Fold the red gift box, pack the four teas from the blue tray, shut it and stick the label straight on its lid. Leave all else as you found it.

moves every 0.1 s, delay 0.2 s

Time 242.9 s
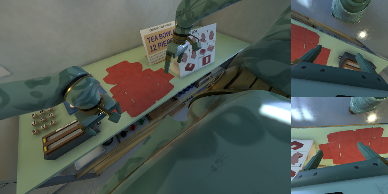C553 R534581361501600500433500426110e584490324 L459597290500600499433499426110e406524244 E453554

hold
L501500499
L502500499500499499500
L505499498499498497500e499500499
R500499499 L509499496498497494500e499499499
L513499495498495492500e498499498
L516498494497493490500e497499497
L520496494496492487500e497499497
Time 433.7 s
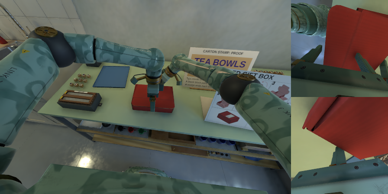C551 R517621372453588508448480417000e569553303 L507605327504599483508516598106e439530315 E506552

L501503507507500499500
L501504505513500498500
L500505505518500498500
L500505506520500498500
L501504508520500498500
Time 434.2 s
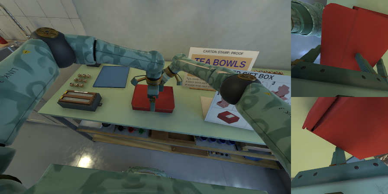C551 R517621372453588508448480417000e569553303 L508607329505600495509504600108e438529315 E506552

L501502510520500498497
L501501515519500498500
L502501520518499498500
L502501523513499498500
L502501521507500499500e504500500
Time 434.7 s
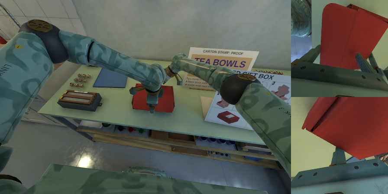C551 R518621372453588508448480417000e569553303 L508609332507596526509474596107e438526315 E506552

L502501520502500500500e503501500
L502500520498499500500e503506501
L502501518497499500500e502508501
L502502516497500500500
L501501510
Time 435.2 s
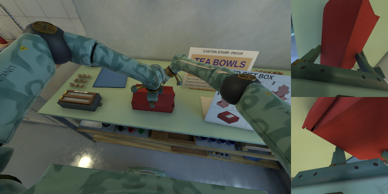C551 R517621372453588508448480417000e569553303 L508610341508595531508468595106e439527315 E506552

hold
hold
L500499501
L500498500501500500503
L499490493503501500500
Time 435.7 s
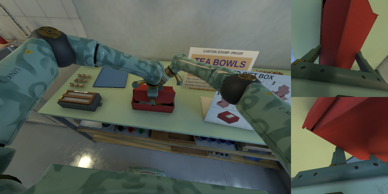C551 R517621372453588508448480417000e569553303 L509611345508596528508472596106e440529315 E506552

L498480486
L498473483497501500500
L498472486489500501500
L498474490484500502500
L499477494482500502500
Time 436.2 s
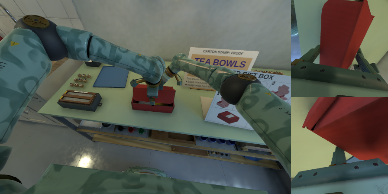C551 R517621372453588507448480417000e569553303 L508601339508597523509476597109e437523314 E506552

L500478497482500502500
L500479499482500502500
L501482499483500502500
L500489497486501502500
L499500490490500501500
